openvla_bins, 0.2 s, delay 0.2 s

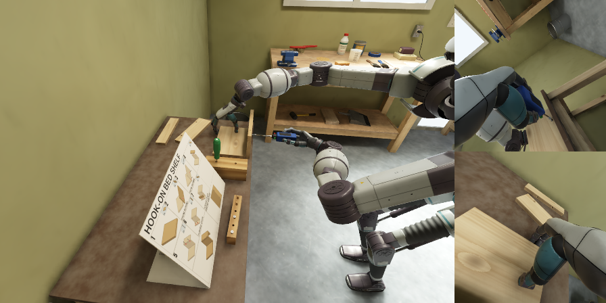R -5 -120 1270, 12 79 60, -98 2 17, 90, tips 21 3 153, 30 113 155, 5 113 154. L 326 -80 1260, -99 -11 10, -14 62 -77, 35, tips 22 -30 153, 31 -85 154, 6 -86 154. Base. Camera 727, 1 -78 -62

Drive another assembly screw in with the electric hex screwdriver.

128 128 128 128 128 128 160 128 128 128 128 128 128 128 128 128 127 128 128 128 128 128 44 127 128 128 127 129 128 128 128 128 128 128 128
